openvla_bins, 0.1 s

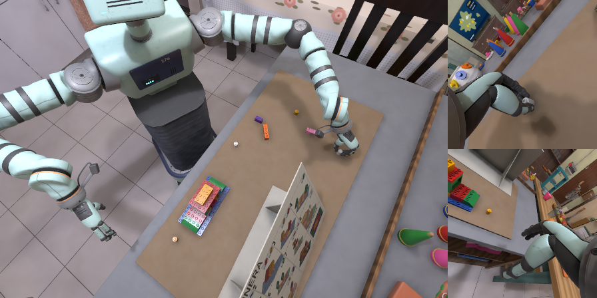R -341 209 666, 6 44 90, 51 76 -40, 76, tips 12 -5 104, 17 84 105, 4 84 105. L 433 9 847, 6 44 90, -80 -51 31, 11, tips 13 -25 105, 17 -50 106, 3 -48 106. Base. Camera 819, -6 -44 -90

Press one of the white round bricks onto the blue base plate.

128 128 128 128 128 128 242 128 128 128 128 128 128 128 128 128 128 127 126 128 128 128 0 128 125 127 128 129 127 128 128 128 128 128 128
